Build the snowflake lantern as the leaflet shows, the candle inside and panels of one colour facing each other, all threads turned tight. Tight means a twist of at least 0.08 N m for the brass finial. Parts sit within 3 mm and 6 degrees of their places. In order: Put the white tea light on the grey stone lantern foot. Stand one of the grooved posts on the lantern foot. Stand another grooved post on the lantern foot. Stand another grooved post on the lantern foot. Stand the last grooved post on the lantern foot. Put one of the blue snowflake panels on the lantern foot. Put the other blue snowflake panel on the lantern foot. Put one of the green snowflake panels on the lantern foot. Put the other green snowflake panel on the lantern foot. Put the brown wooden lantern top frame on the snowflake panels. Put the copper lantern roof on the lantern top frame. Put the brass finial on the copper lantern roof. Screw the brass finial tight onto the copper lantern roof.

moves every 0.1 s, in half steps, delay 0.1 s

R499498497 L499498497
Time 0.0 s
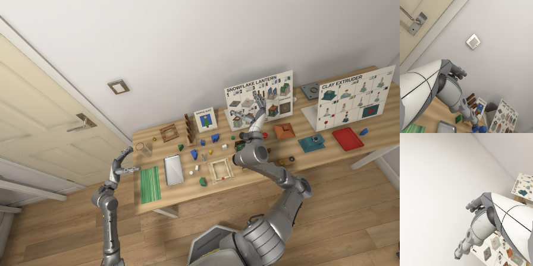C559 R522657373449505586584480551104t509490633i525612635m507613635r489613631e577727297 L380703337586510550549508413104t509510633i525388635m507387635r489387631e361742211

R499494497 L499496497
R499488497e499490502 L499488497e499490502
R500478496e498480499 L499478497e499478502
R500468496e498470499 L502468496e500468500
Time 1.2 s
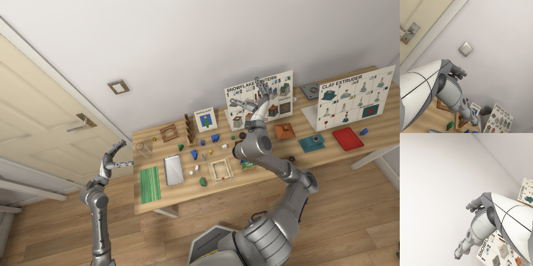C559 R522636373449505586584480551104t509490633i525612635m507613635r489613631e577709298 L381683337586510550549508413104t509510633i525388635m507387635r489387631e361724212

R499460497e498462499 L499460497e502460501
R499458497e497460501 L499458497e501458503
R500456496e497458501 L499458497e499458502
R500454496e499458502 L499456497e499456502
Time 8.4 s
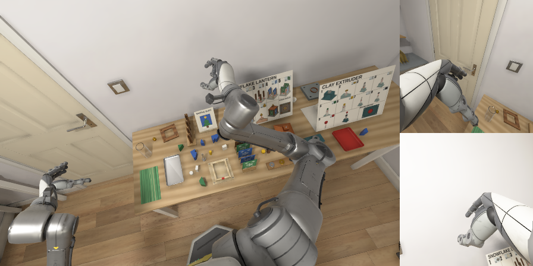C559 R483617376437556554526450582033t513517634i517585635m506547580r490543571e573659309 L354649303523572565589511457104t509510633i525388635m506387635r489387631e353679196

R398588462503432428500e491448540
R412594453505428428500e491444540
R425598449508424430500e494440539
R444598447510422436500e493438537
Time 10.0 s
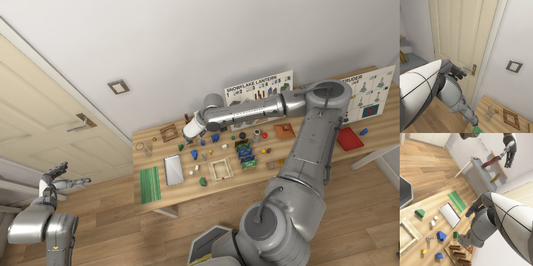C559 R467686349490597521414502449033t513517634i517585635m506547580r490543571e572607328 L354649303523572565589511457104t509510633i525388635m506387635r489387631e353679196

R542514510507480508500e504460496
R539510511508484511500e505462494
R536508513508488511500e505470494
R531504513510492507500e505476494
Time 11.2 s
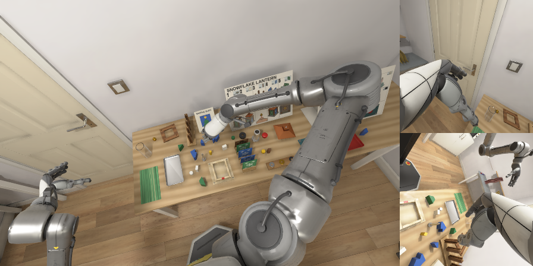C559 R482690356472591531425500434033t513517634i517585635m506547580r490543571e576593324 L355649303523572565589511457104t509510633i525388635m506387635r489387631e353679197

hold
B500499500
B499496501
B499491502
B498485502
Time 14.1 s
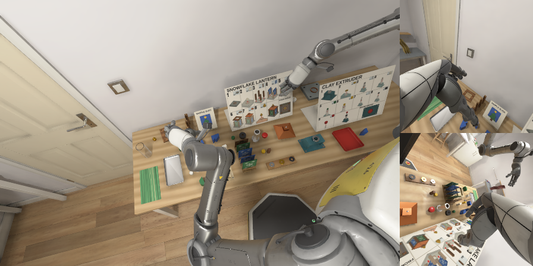C559 R584690416468591527436500423033t513517634i517585635m506547580r490543571e681593399 L465649344512572568595511471104t509510633i525388635m507387635r489387631e480679239

B492439510
B492442509
B492444509
B493448508
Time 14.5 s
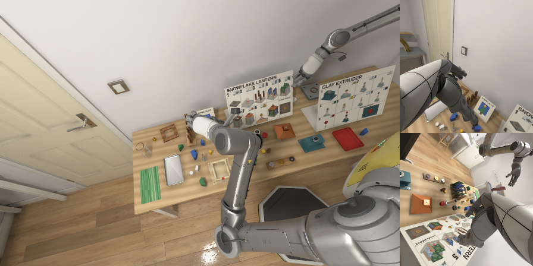C559 R604690431467591526438500421033t513517634i517585635m506547580r490543571e704593419 L488649356510572568596511474104t509510633i525388635m507387635r489387631e508679252

B493453507
B494457507
B495462506
B495466505
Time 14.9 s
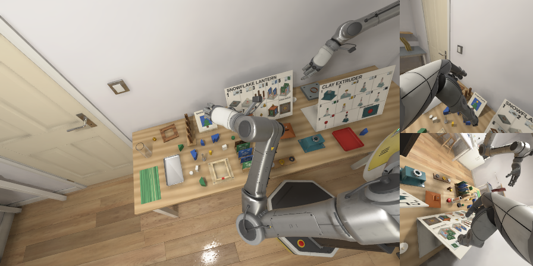C559 R617690442466591525440500420033t513517634i517585635m506547580r490543571e717593431 L503649363508572568596511476104t509510633i525388635m507387635r489387631e524679260

B496471505
B497476504
B497481503
B498487502
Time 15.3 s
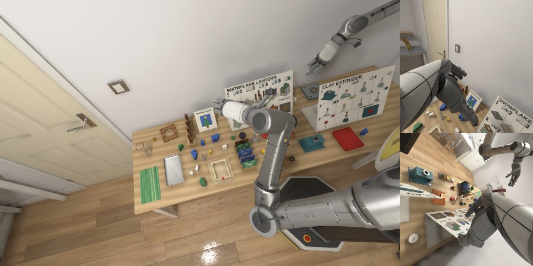C559 R624690448466591525441500419033t513517634i517585635m506547580r490543571e723593437 L511649368508572569597511477104t509510633i525388635m507387635r489387631e532679264

B499493501
hold
hold
hold
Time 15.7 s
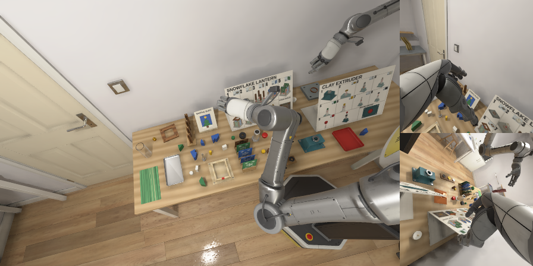C559 R627690450466591524441500419033t513517634i517585635m506547580r490543571e725593439 L514649369507572569597511478104t509510633i525388635m507387635r489387631e535679265

hold
hold
R504524500
R505554503
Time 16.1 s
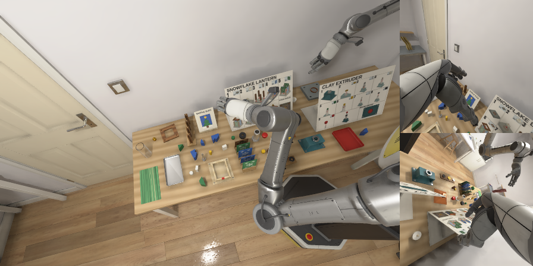C559 R627690449466591525441500419033t513517634i517585635m506547580r490543571e725593439 L514649369508572569597511478104t509510633i525388635m506387635r489387631e535679265

R509582504
R512598508e474564516
R513608509e473568513
R513608509e473580509
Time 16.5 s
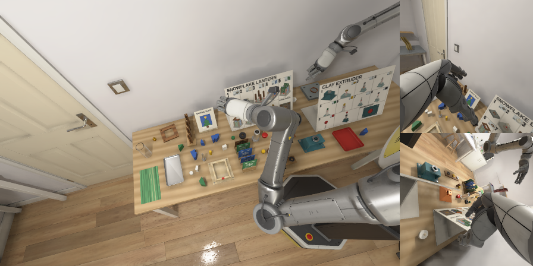C559 R628706451466591524441499419033t513517634i517585635m506547580r490543571e722603442 L514649369508572569597511478104t509510633i525388635m507387635r489387631e535679265

R513610506e479588503
R512610504502500501500e476588499
R508606502
R504600500
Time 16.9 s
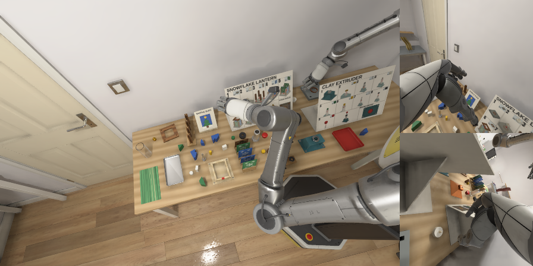C559 R631730453465591524442499419033t513517634i517585635m506547580r490543571e717620443 L514649369508572569597511478104t509510633i525388635m507387635r489387631e535679265

R501580498
R501554498
R499526497
hold
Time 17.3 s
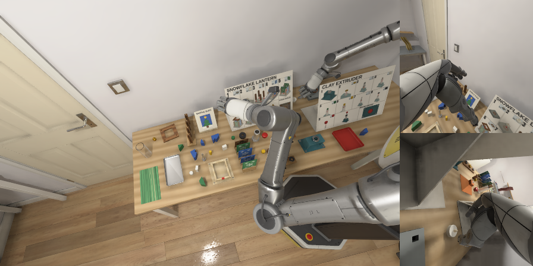C559 R631748453465591524442499419033t513517634i517585635m506547580r490543571e714636440 L514649369508572569597511478104t509510633i525388635m506387635r489387631e535679265

hold
hold
hold
hold
R500498500
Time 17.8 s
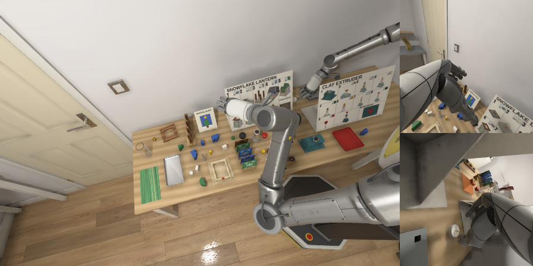C559 R631749453465591525441500419033t513517634i517585635m506547580r490543571e714637440 L514649369508572569597511478104t509510633i525388635m507387635r489387631e535679265

hold
hold
hold
R491514504e477516502
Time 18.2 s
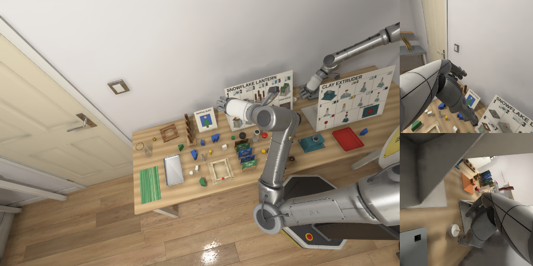C559 R631749454465591525441500419033t513517634i517585635m506547580r490543571e714637440 L514649369508572569597511478104t509510633i525388635m506387635r489387631e535679265

R481534511
R473550513
R476554512
R483546507
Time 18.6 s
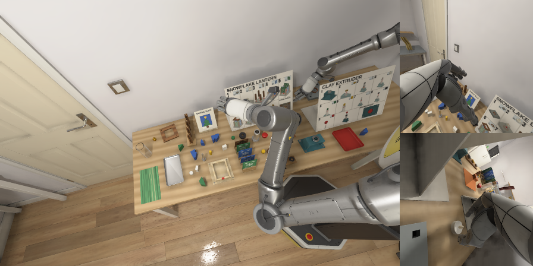C559 R626759457465591524442499419033t513517634i517585635m506547580r490543571e706647438 L513649369508572569597511478104t509510633i525388635m506387635r489387631e535679265

R491532504
R498516499
hold
R501498498
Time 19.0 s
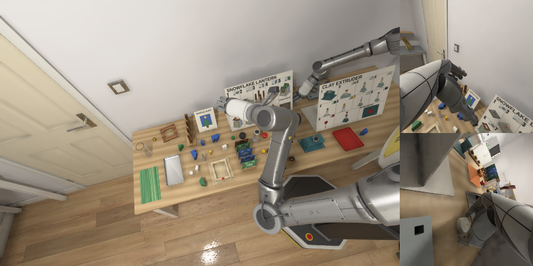C559 R625764457465591524442499419033t513517634i517585635m506547580r490543571e703652436 L514649369508572569597511478104t509510633i525388635m506387635r489387631e535679265

Rt500502500i499499500
Rt501505500i500495500
hold
Ri500496500
Rt501503500i500496500
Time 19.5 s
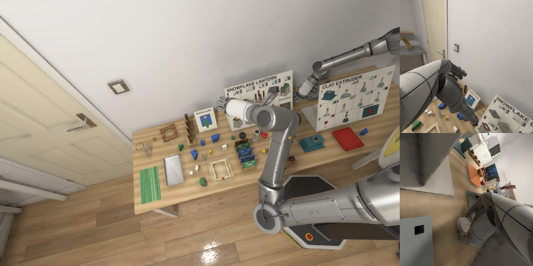C559 R625764457465591525441500419027t514521634i516581635m506547580r490543571e703652436 L514649369508572569597511478104t509510633i525388635m507387635r489387631e535679265

Ri500496500
Rt501503500i500496500
Ri500496500
Rt500503500i499496500
Rt500503500
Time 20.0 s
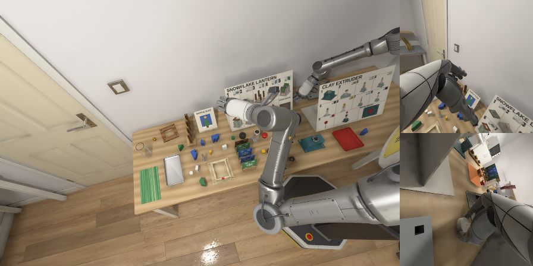C559 R625764457465591525441500419021t514524634i517577635m506547580r490543571e703652436 L514649369508572569597511478104t509510633i525388635m506387635r489387631e535679265

Rt500499500i500499500
Rt500505499i501493499m500500499r500500499
Rt501512498i502487497m500500496r500500497
Rt501517496i502484495
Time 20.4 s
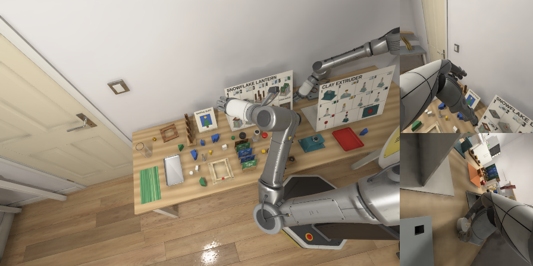C559 R625764457465591525441500419020t514525634i516575635m506547580r490543571e703652436 L514649369508572569597511478104t509510633i525388635m506387635r489387631e535679265

Rt501516496i502485496m500500497r500500497
Rt501517496i502484496m500500497r500500497
Rt501517496m500500497r500500497
Rt501516496m500500497r500500497
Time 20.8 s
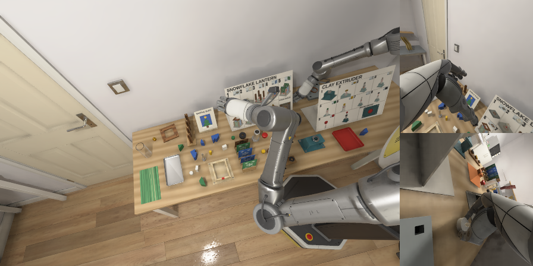C559 R625764457465591525441500419018t515526634i517574635m507547575r490543567e703652436 L514649369508572569597511478104t509510633i525388635m507387635r489387631e535679265

Rt501517496m500500497r500500497
R501494498t501517496m500500497r500501497
R501478498t501517496m500500497r500501497
R499462497t501516496m500501497e503466517
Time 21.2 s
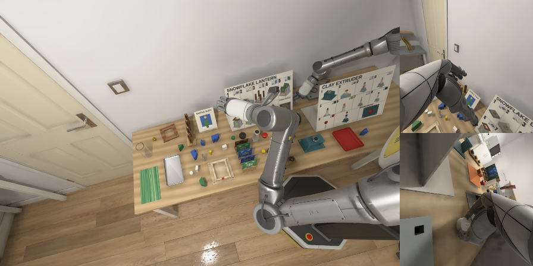C559 R625763457465591525441500419018t515527634i517574635m507547571r490544563e704650437 L514649369508572569597511478104t509510633i525388635m507387635r489387631e535679265

R499452497t501516496r499501498
R501452498t501516496
R501470498t501516496r499502499
R501488498t501516496
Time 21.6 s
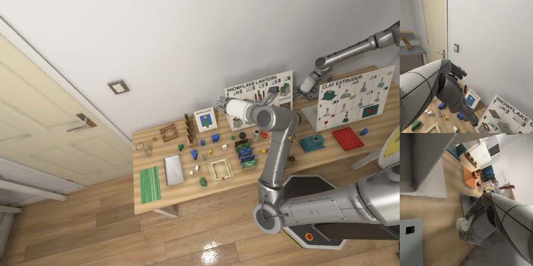C559 R625755457465590525441500419018t515527634i517574635m507548568r489545561e706643439 L514649369508572569597511478104t509510633i525388635m506387635r489387631e535679265

Rt501516496
Rt501516496
R504498497t501516496
R522492505500502500500t501516496
R546486516500506500500t501516496
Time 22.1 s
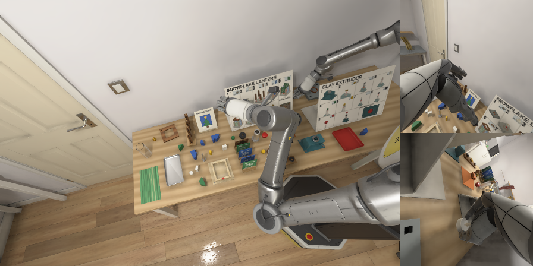C559 R625754458465591525441500419018t515527634i517574635m507548568r489546560e707642440 L514649369508572569597511478104t509510633i525388635m506387635r489387631e535679265

R572482527497510501500t501516496
R589480531496512503500t501516496e555484489 L502498496
R597478535498512504500t501516496
R596478537499512502500t501516496
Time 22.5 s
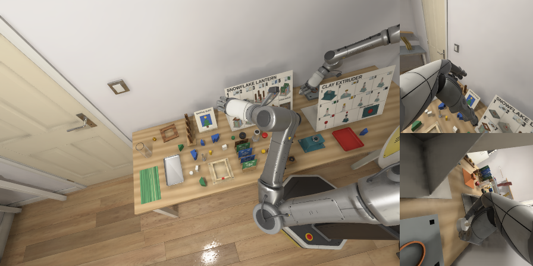C559 R642750464467591526435498424018t515527634i517574635m507548568r489546560e720638437 L514649369508572569597511477104t509510633i525388635m506387635r489387631e535679265

R593490533497512501500t501516496e555506474
R583502531497512501500t501516496e543522472
R554522518t501516496e520538474
R521534506t501516496
